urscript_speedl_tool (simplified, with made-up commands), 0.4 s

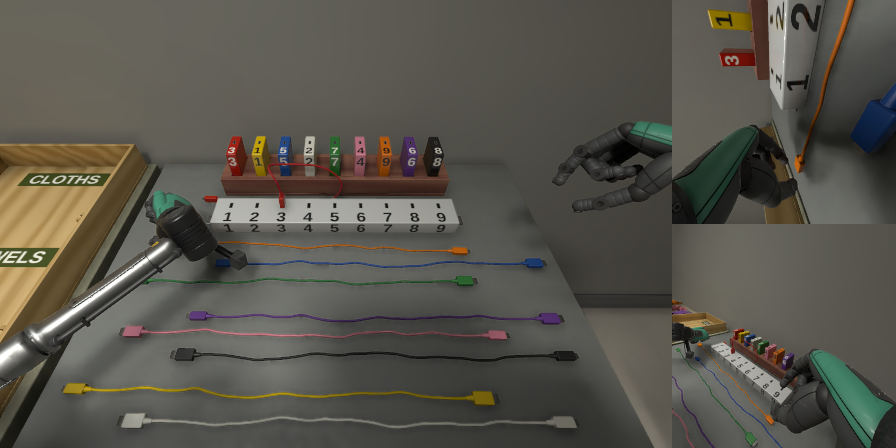R 304 284 299, -57 82 3, -34 -27 90, 14, tips 15 27 124, 15 67 125, 6 44 74, -10 40 66, -21 39 59. L -347 490 395, -78 63 2, -2 0 -100, 12, tips 15 -28 125, 15 -65 126, 6 -43 75, -10 -40 66, -21 -39 60. Base. Head 0 44. Camera 520, 0 76 65, 100 0 0

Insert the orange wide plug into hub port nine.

right: speedl(in_tool([0.000, 0.000, 0.000, 0.00, 0.00, 0.00]), a=5)
right: rq_move(218)
right: set_thumb([0.000, 0.000, 0.000])
right: set_index([0.000, 0.000, 0.000])
right: set_middle([0.000, 0.000, 0.000])
right: set_ring([0.000, 0.000, 0.000])
right: set_little([0.000, 0.000, 0.000])
left: speedl(in_tool([0.042, -0.013, 0.018, 0.00, 0.00, 0.00]), a=5)
left: rq_move(224)
left: set_thumb([0.000, 0.000, 0.000])
left: set_index([0.000, 0.000, 0.000])
left: set_middle([0.000, 0.000, 0.000])
left: set_ring([0.000, 0.000, 0.000])
left: set_little([0.000, 0.000, 0.000])
set_base([0.000, 0.000, 0.000])
set_head([0.00, 0.00])
